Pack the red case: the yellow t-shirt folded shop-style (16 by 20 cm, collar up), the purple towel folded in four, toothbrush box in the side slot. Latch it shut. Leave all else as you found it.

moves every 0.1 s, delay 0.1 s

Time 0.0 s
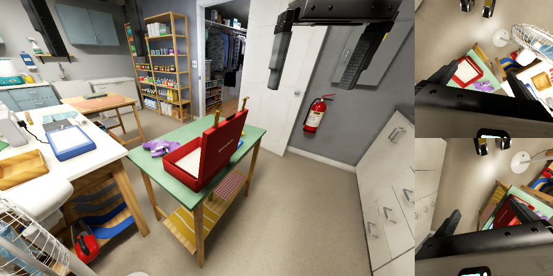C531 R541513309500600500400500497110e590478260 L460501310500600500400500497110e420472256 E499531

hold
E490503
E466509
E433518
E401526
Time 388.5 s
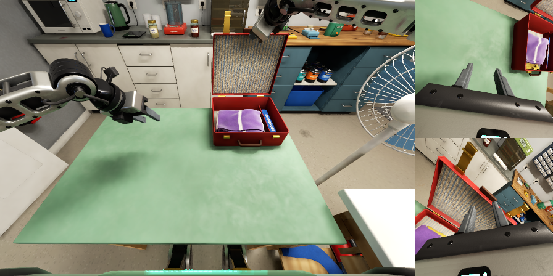C549 R542530400495547588553427543037e590509295 L452579339530584545595473486048e380540269 E500549

R500500507498493487500
R500501508498493486500
R500501508498493486500
R500501508498494486500
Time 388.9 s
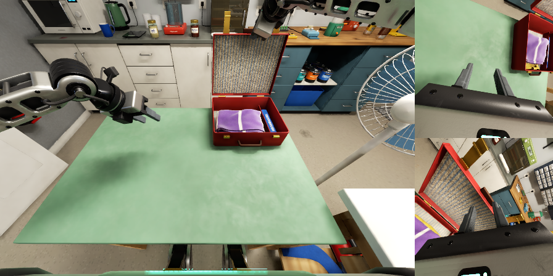C549 R542530403496551586532419550037e586508297 L452579339530584545595473486048e380540269 E500549

R500501509498494487500
R500501509498494488500
R500501508498495489500
R500501506499496491500
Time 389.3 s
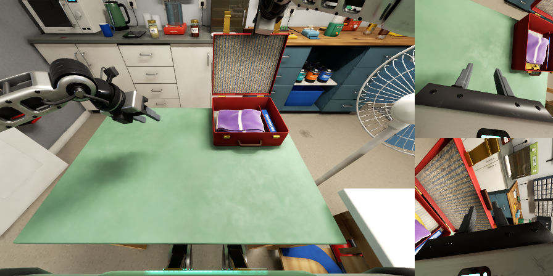C549 R542530407498555584511417554037e580507299 L452579339530584545595473486048e380540269 E500549

R500500505499497494500
R500500503500498497500
hold
R500500500500500500500
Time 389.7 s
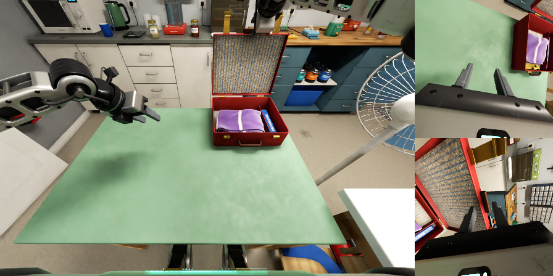C549 R542530409500556583499417556037e577508300 L452579339530584545595473486048e380540269 E500549

hold
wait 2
R500501501
R500502503
R500503504
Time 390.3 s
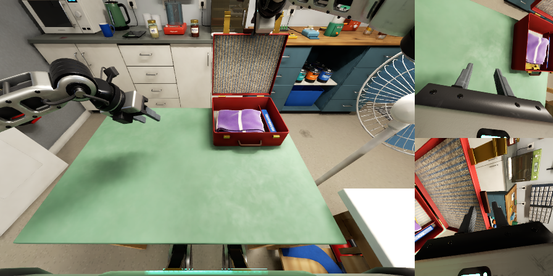C549 R542531409500556583500417556037e576508301 L452579339530584545595473486048e380540269 E500549

R500503504
R500504504
R500504505
R500504505
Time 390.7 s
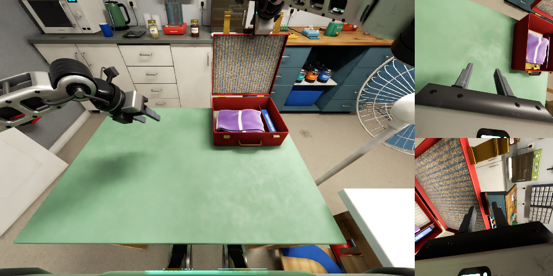C549 R542532411500556583500417556037e574509302 L452579339530584545595473486048e380540269 E500549

R500503504
R500503504
R500503505
R500504505
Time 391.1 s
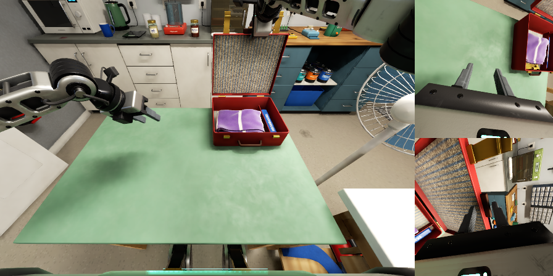C549 R542533413500556583500417556037e573510302 L452579339530584545595473486048e380540269 E500549

R500504504
R500503504
R500502504
hold
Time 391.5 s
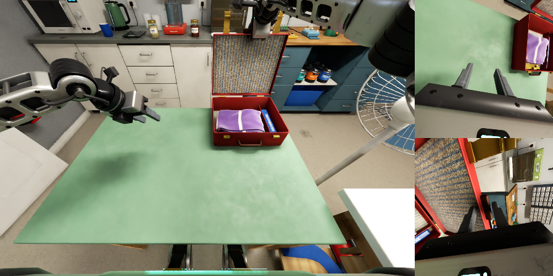C549 R542535415499556583500417556037e570512304 L452579339530584545595473486048e380540269 E500549

hold
R500500500
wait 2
R500500498
R500500495
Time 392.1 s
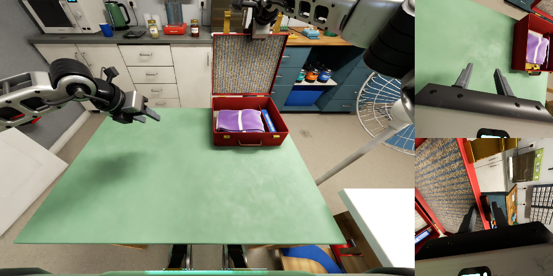C549 R542535416499556583500417556037e569512304 L452579339530584545595473486048e380540269 E500549

R501500491499501500500
R501500488
R501501486498500500500
R501502485
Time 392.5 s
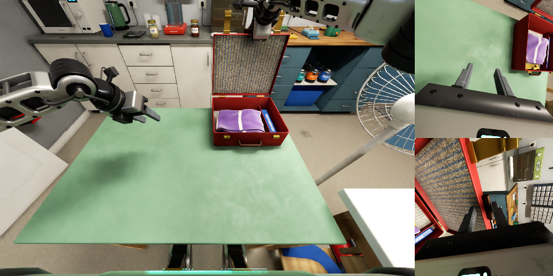C549 R542535411500556583500417556037e574511302 L452579339531584545595473486048e380540269 E500549

R501503484498500500500
R501504484497500500500
R501506484
R501506484497501500500
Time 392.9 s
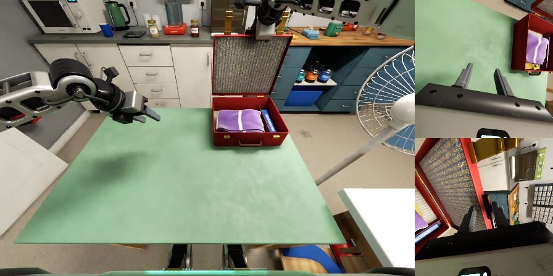C549 R542534403500558582500418558038e582507299 L452579340531584545595473486048e380540269 E500549

R501507484496501500500
R501507484496500500500
R501507484496500500500
R500505484e508494493
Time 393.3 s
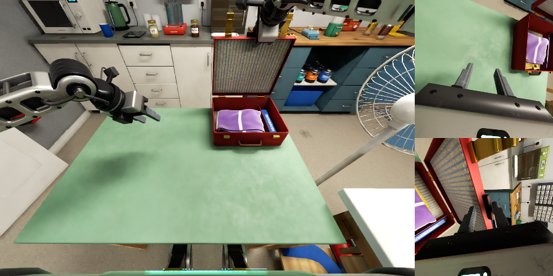C549 R542535396500560580500420560037e587506296 L452579339531584545595473486048e380540269 E500549

R500503485497500501500 L500500500
R500502485497500501500
R500502484498500500500
R499502484498500500500
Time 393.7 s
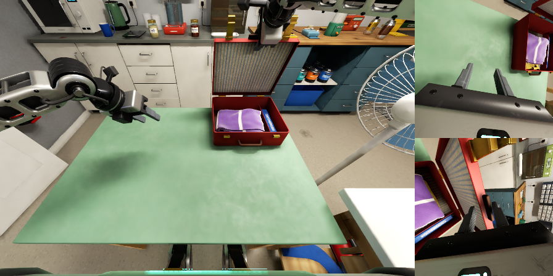C549 R542536389500563578500422563037e590503293 L452579339531584545595473486048e380540269 E500549

R500504485498500500500
R500505485498500500500
R501507486498500500500
R500507488
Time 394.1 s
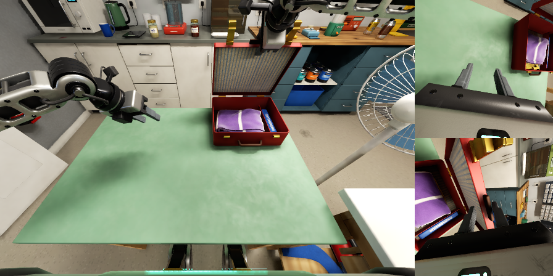C549 R542538382500565576500424565037e594503290 L452579339531584545595473486048e380540269 E500549

R500505490499500500500
R500503493
R500502496499500500500
hold
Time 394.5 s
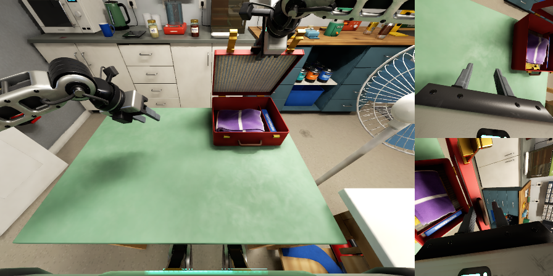C549 R542540379500566575500425566037e596503289 L452579339530584545595473486048e380540269 E500549

hold
R500502497
R499504493
R500506488
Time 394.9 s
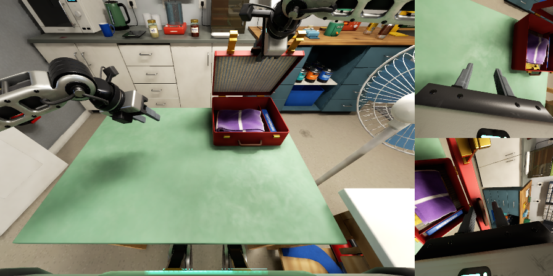C549 R542541377500566575500425566037e597504289 L452579339530584545595473486048e380540269 E500549

R500508485499499500500
R500511483
R500513481499500499500
R500514481
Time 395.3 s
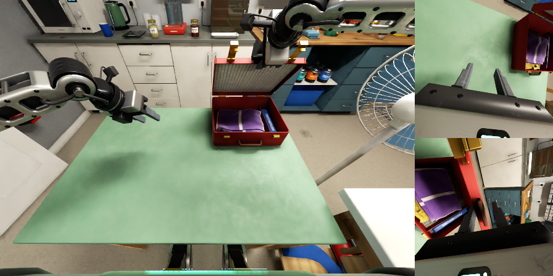C549 R542545370500567574499426567037e600505286 L452579339531584545595473486048e380540269 E500549

R500514483499500500500e507501495
R500516483e506501495
R500516483499500500500
R500517484
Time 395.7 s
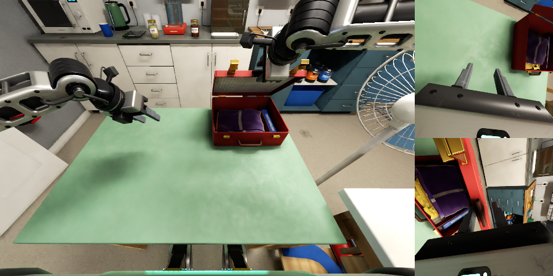C549 R542552362500568573499427568037e603506284 L452579339531584545595473486048e380540269 E500549

R500517485
R500518486499500500500
R500519487
R500520487
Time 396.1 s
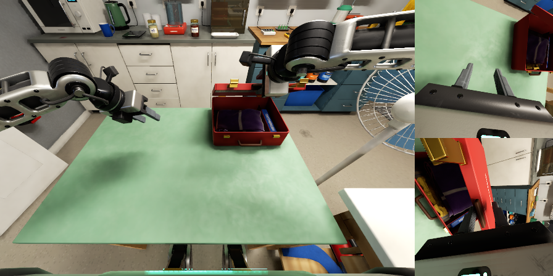C549 R542560356500569573499427569037e605509284 L452579339531584545595473486048e380540269 E500549

R500520487
R500519488499500500500
R500519489
R500519491
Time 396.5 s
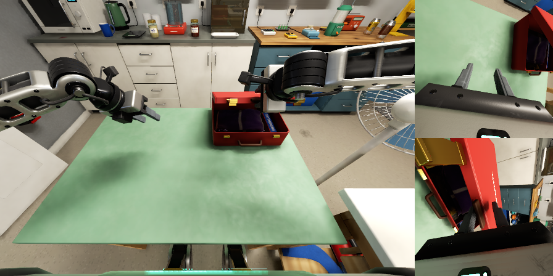C549 R542569350500569572499428569037e607513284 L452579339530584545595473486048e380540269 E500549

R500517492e500505502
R500513494
R500509496
R500505498499500500500
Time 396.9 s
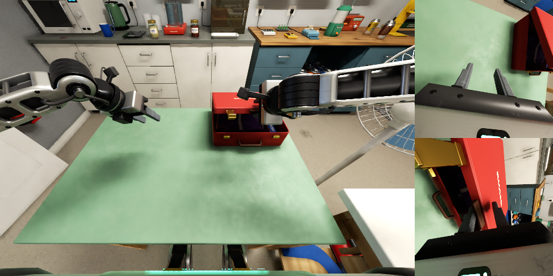C549 R542575348500569572500428569037e607515284 L452579339530584545595473486048e380540269 E500549

hold
hold
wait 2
R500501499
R500503498
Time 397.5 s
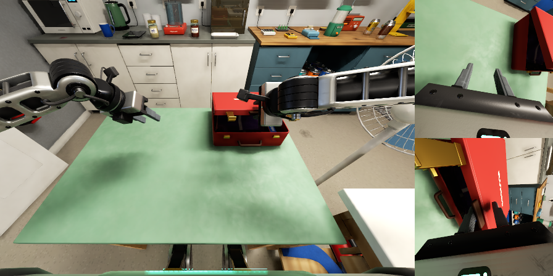C549 R542576347500570572500428570037e607516284 L452579339530584545595473486048e380540269 E500549

R500505498
R500506497
R500506496
R500507496
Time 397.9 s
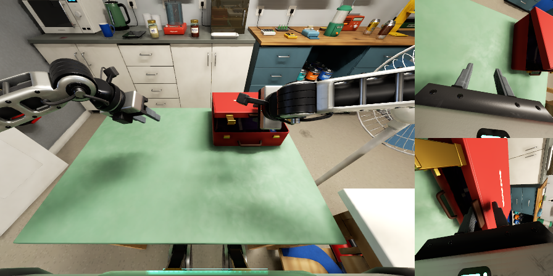C549 R542578346500570572499428570037e607517285 L452579339530584545595473486048e380540269 E500549

R500508496
R500507495
R500506494
R500507494
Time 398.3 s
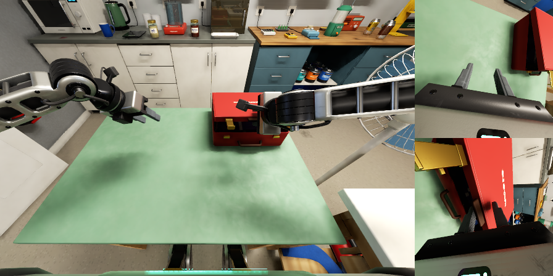C549 R542581344500570572500428570037e607519285 L452579339530584545595473486048e380540269 E500549

R500507495
R500507495
R500507496
R500507497499500500500
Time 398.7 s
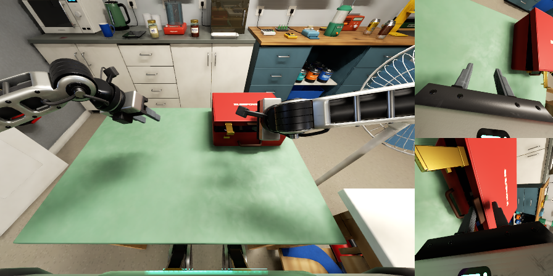C549 R542585342500570572500428570037e607521285 L452579339530584545595473486048e380540269 E500549

R500508498
R500509499
R500509499
R500509499e499500502
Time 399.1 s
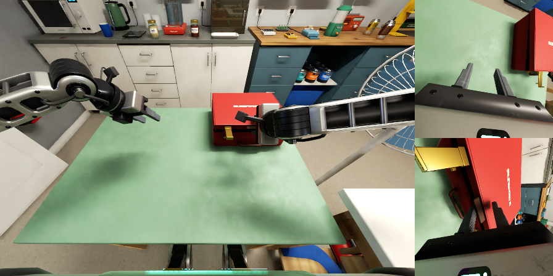C549 R542588341500570571500429570037e607523286 L452579339530584545595473486048e380540269 E500549

R500507499e498500502
R500505499
R500504498
R500502497
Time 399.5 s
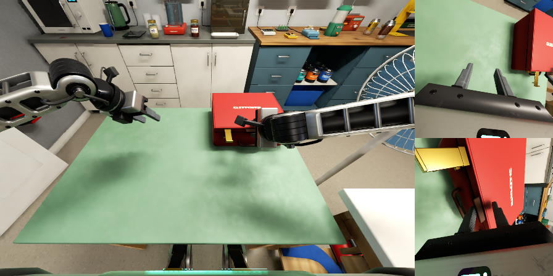C549 R542591341500570571500429570037e607524286 L452579339530584545595473486048e380540269 E500549

hold
hold
hold
R500498497 L506500502499500500492
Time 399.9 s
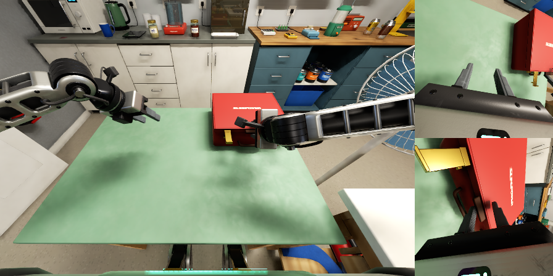C549 R542591340500570571500429570037e607524286 L452579339530584545595473486048e380540269 E500549

R500495494 L513499505498500499500
R500493492 L520498508496500499492
R500491491 L525498510495501499500
R501491491499500500500 L530498511495501499492
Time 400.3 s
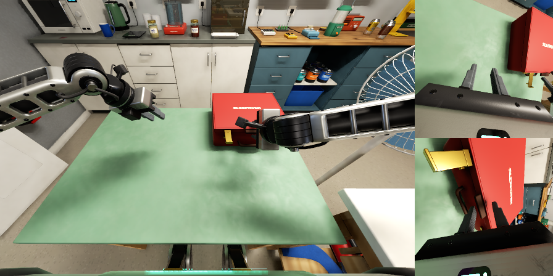C549 R542589337500570571500429570037e608523285 L459578342532586541595471487032e384541275 E500549

R501492492 L534497512495500498500
R501493494 L535497513495500498492
R502495495 L535497513495501498500e528496526
R503496496 L535497513495501497493e529495524
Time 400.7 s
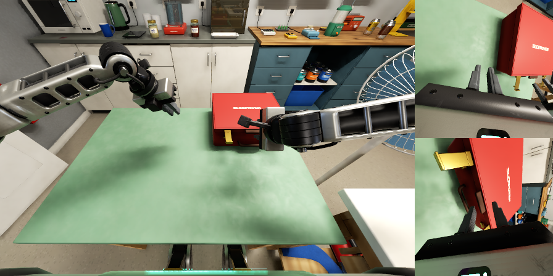C549 R543585334500571570499430571037e610521283 L476577348535588532594467488016e398541290 E500549

R504496496 L535496513495501497500e531499522
R504496497 L535497513495501498500
R505497497 L535497513496501498500
R506497497 L535498512496500497500
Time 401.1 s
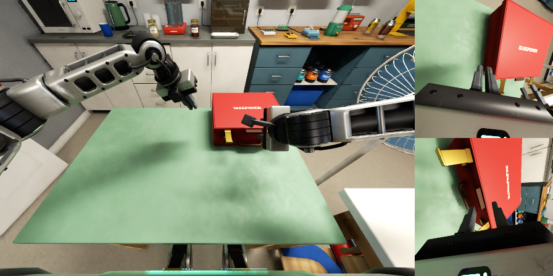C549 R545583332500571570500430571037e612520280 L492576354538589525592463489007e413541299 E500549

R506497497 L534499511496500497500
R507497497 L534501510496501498503
R508498497 L534504510496501498503
R510498497 L533509509497500497496
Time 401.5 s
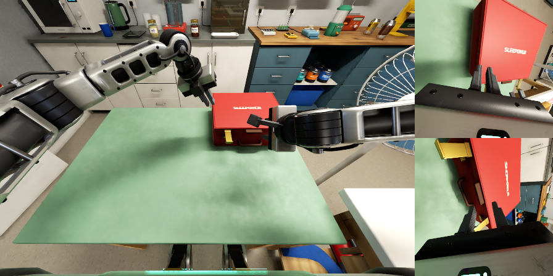C549 R547582331500571570499430571037e614520278 L505576358541589519591460491010e424540304 E500549

R512497497 L532513509497500497500
R512498497e509499486 L530516508497500498500
R512499497 L527515506497500498500
R510499498 L521513504
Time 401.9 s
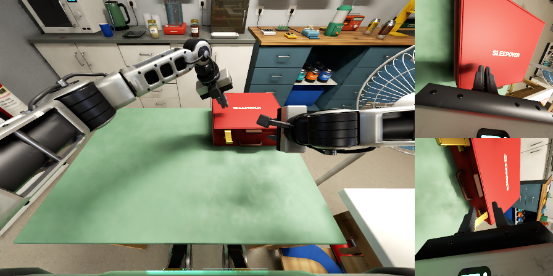C549 R552582330500571570499430571037e618521272 L519582362545588514590456493003e439542306 E500549

R507499499 L514510503499500499500
L507505502
R501500500
hold
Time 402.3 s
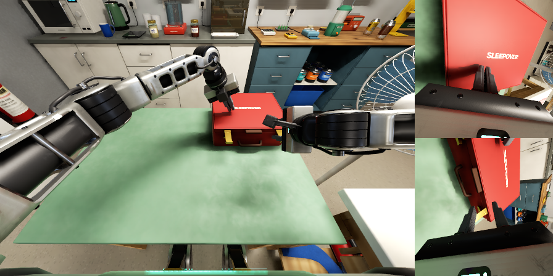C549 R555581329500571570499430571037e620521268 L524586363546588512589455494003e447543306 E500549

hold
R508503499500501500492 L500502501
R515506499 L501503501
R517507500500500501492 L502504500
R516506500e510513479 L501504501500500501500
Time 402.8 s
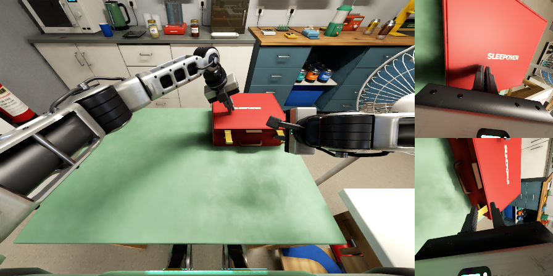C549 R559583329500571570500430571020e623524262 L524586363546588513589455494003e448544306 E500549

R516506500501500500492e509511480 L500504501
R516506500 L501504500
R510503500500500500495 L501503500
hold
